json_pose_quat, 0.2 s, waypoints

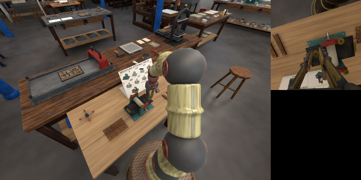R 476 -228 175, 0 0 -100, 5 100 0, 23. Base. Head -29 48. Camera 45 151 898, 58 -32 -75, -48 -88 0
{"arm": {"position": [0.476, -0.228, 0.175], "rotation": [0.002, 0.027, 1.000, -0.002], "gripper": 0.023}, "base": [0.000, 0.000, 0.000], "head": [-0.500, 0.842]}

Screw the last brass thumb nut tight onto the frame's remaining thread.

{"arm": {"position": [0.457, -0.190, 0.171], "rotation": [0.000, -0.086, 0.996, 0.001], "gripper": 0.000}, "base": [0.000, -0.001, 0.001]}
